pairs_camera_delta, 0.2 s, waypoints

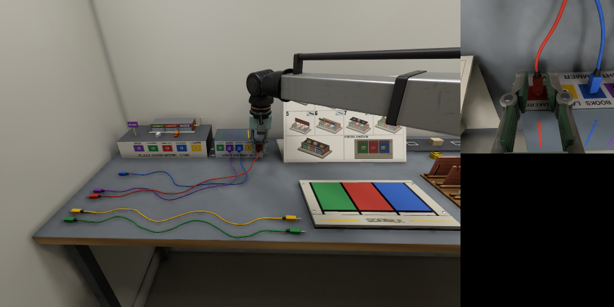R 102 -21 770, 4 83 56, -100 0 6, 22. Base. Camera 421, -3 -87 -49

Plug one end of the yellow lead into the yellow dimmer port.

position x=+0 y=-14 z=-34 rotation rx=+0.2 ry=+4.5 rz=+2.5 | base forward=+0 left=+0 turn_left=+0.0
